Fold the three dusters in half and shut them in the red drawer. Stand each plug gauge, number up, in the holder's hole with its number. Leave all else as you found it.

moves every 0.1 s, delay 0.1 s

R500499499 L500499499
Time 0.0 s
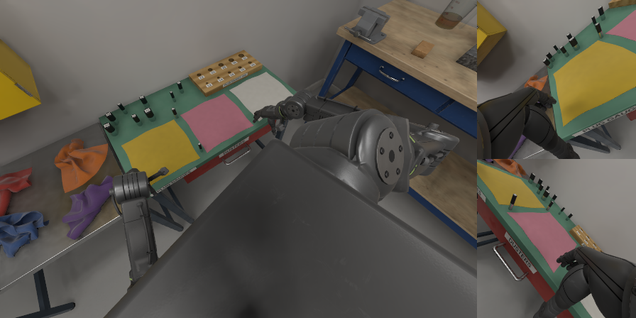C561 R524645368500600500425500566081t513490603i518589604m503590605r489590602l476588586e593581302 L419644306500600500575500434081t513510603i518411604m503410605r489410602l476412586e453620219 E451562

R498494497 L499496497e504500502
R494486495 L498491496e512500504
R490477493 L498490495e514499505
R487470491e501500497 L498492496e511499504
R489473492e500503497
hold
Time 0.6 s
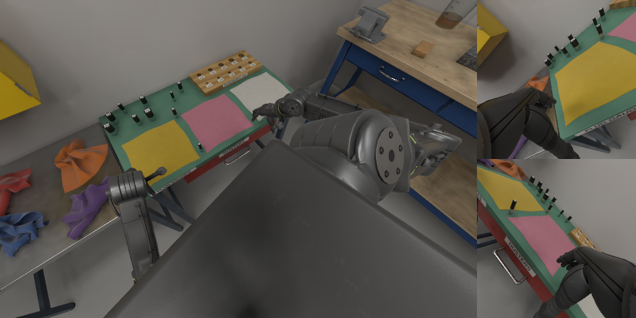C561 R522640367500600500425500566081t513490603i518589604m503590605r489590602l476588586e593580302 L419642306500600500575500434081t513510603i518411604m503410605r489410602l476412586e456620220 E451562

hold
R499496498
hold
hold
hold
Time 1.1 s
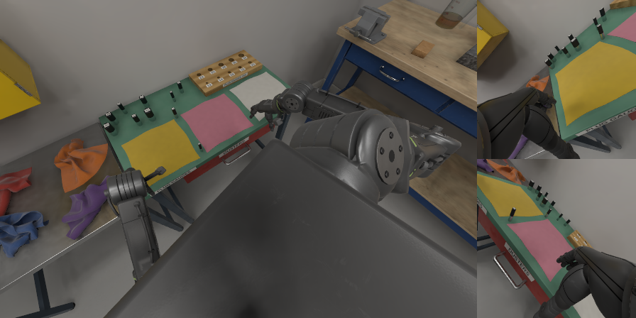C561 R524638369500600500425500566081t513490603i518589604m503590605r489590602l476588586e597584304 L422645309500600500575500434081t513510603i518411604m503410605r489410602l476412586e460623224 E451562

hold
hold
R499498498 L500499498
hold
hold
R500499498
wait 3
B500497499
B501491498
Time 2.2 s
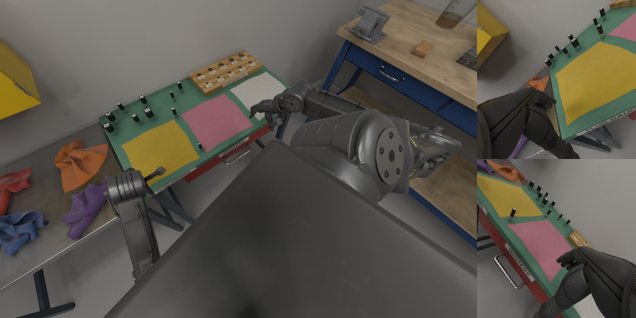C561 R524638368500600500425500566081t513490603i518589604m503590605r489590602l476588586e597584304 L422645308500600500575500434081t513510603i518411604m503410605r489410602l476412586e460623224 E451562

B501484497
B501478495
B501473494
B502467493
B502461492
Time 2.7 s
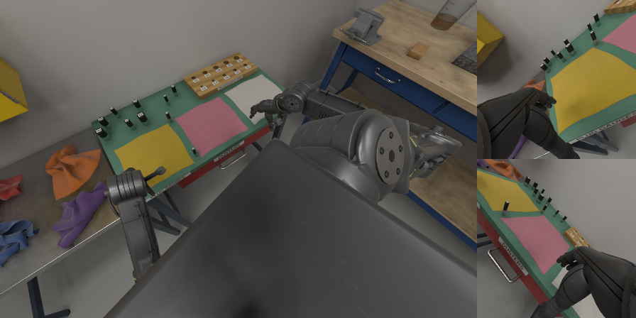C562 R531637364500600500425500566081t513490603i518589604m503590605r489590602l476588586e603583300 L428644305500600500575500434081t513510603i518411604m503410605r489410602l476412586e466622220 E451562

R500499499 B502456490
B503452489
B503447488
B503443488
B503440487
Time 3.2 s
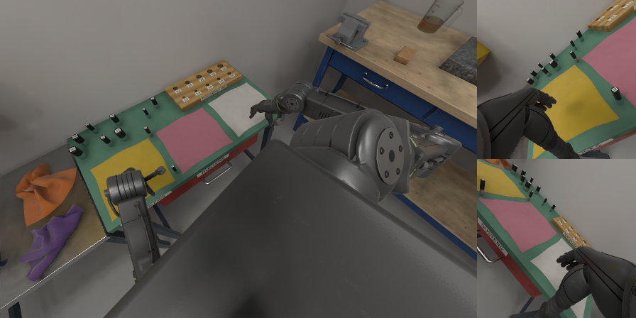C562 R524637365500600500425500566081t513490603i518589604m503590605r489590602l476588586e597583301 L423643304500600500575500434081t513510603i518411604m503410605r489410602l476412586e461622220 E451562

B503438487
B503436486
B503434486
B503433485
B503432485
